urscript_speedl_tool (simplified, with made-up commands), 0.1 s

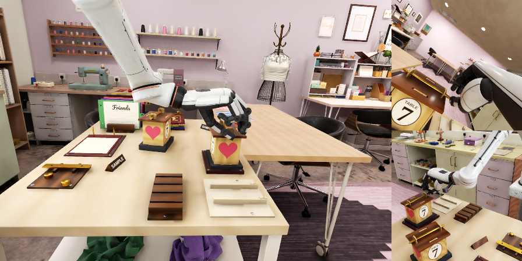R 133 200 637, 60 80 6, 79 -61 6, 16, tips 21 48 176, 33 85 179, 9 85 178, -14 57 94, -30 55 85. Base. Camera 1194, 2 31 95, 100 -5 0

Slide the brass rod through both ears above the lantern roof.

speedl(in_tool([-0.122, 0.028, -0.031, 0.00, 0.00, 0.00]), a=5)
rq_move(182)
set_thumb([0.000, -0.042, 0.000])
set_index([-0.004, 0.046, 0.003])
set_middle([0.000, 0.045, 0.000])
set_ring([0.000, 0.000, 0.000])
set_little([0.000, 0.000, 0.000])
set_base([0.000, 0.000, 0.00])
